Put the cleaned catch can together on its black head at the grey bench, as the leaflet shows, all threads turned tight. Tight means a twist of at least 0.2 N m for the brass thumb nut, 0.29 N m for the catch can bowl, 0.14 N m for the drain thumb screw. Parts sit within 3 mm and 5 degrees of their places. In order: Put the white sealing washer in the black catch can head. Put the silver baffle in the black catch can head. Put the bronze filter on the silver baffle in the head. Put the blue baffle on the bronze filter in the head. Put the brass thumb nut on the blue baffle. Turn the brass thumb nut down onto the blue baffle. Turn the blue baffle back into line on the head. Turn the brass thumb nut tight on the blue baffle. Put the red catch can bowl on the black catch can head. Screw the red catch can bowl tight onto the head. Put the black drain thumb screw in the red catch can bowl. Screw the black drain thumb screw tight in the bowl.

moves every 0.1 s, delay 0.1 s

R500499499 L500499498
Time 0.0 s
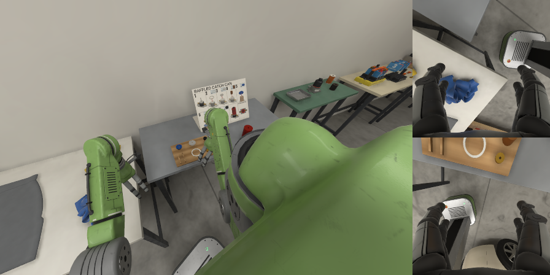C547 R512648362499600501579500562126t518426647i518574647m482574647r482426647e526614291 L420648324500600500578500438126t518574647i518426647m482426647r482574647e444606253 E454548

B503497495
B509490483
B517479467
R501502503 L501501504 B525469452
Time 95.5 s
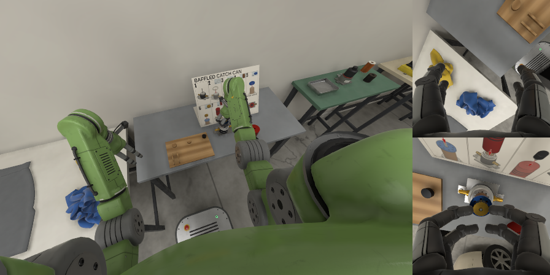C557 R532660384500600500584500554024t518480629i518520629m482514628r482487628e541606308 L413634328490597524581522446126t518574647i518426647m482426647r482574647e444614252 E483557

Rm500500503
Rt500501500i500499500m500500501
Rt500504498i500494497m500495498r500506498
Rt500507496i500490494m500491495r500510495
Rt500508496i500488494m500490494r500511494
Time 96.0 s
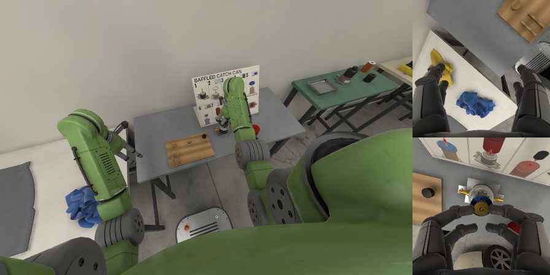C557 R532660384500600500584500554020t518483631i518519630m482514630r482486630e541606308 L413634328490597524581522446126t518574647i518426647m482426647r482574647e444614253 E483557

Rt500509495i500488494m500491495r500509495
Rt500509496i500488495m500495498r500504498
Rt500508497i500490496m500497500r500502500
Rt500507498i500491497m500499501r500501501
R500500499500503500500t500505498i500494498m500502502r500498502
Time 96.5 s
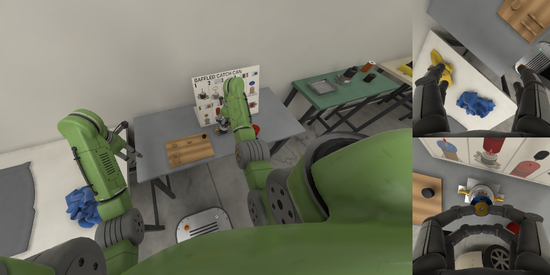C557 R532660384500600500584500554018t518484630i518518630m482507627r482494626e541606308 L413634328490597524581522446126t518574647i518426647m482426647r482574647e445614253 E483557

R498500498500519500500t500504499i500496499m500504502r500497502
R495500497500537500500t500503499r500496502
R493500498500550500500t500502499i500497499m500504501
R492500499500557500500i500498499m500503501r500497501
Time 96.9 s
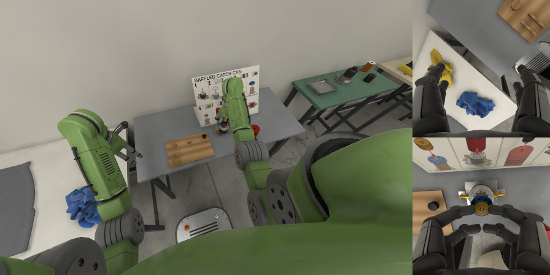C557 R531660384500600500598500520019t518484631i518519630m482510629r482491629e541607308 L413634328490597524581522446126t518574647i518426647m482426647r482574647e445614253 E483557

R492500501500560500500
R493500503500561500500m500502501r500498501
R494500504500561500500i500496499m500499500r500501500
R495500505500562500500t500505498i500495498m500498499r500502499
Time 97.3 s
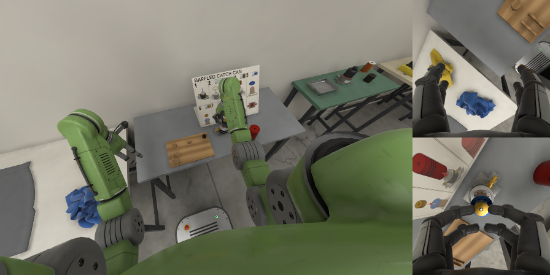C557 R527660385500600500578500438020t518483631i518519630m482513630r482489630e540611309 L413634328490597524581522446126t518574647i518426647m482426647r482574647e445614253 E483557

R497500507500561500500t500506497i500493497m500496498r500504498
R499500507500561500500
R501500507500561500500i500494498
R503500507500561500500i500495498
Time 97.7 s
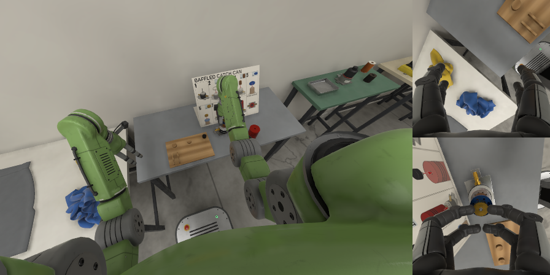C557 R525660388500600500500500400018t518483631i518517630m482509628r482492628e538613313 L413634328490597524581522446126t518574647i518426647m482426647r482574647e445614252 E483557

R505500506500562500500t500506498i500496498
R506500505500562500500t500505498m500501500r500499500
R508500504501561500500i500497499m500502501r500498501
R509500502501561500500t500504498i500498499m500503501r500497501
